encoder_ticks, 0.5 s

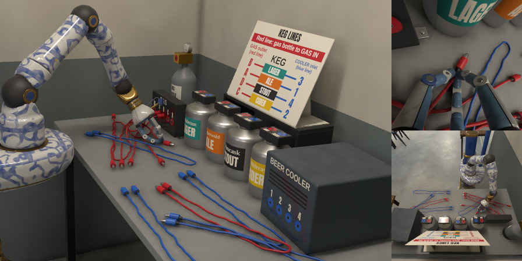R joints -24 45 1 106 106 -41 43, 581 73 781, 44 -48 -76, -71 -70 3, 1, tips 0 -12 149, 4 3 146, -7 5 147. Torso joints 466. Base. Camera -203 -1610 1478, 46 82 -33, 88 -47 6
1773,2562,2062,3254,3257,1579,2537,1,0,-12,149,4,3,146,-7,5,147,466,0,0,2048

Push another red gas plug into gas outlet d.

1775,2561,2064,3254,3259,1580,2534,44,0,-29,147,27,16,146,-26,15,146,466,0,0,2048
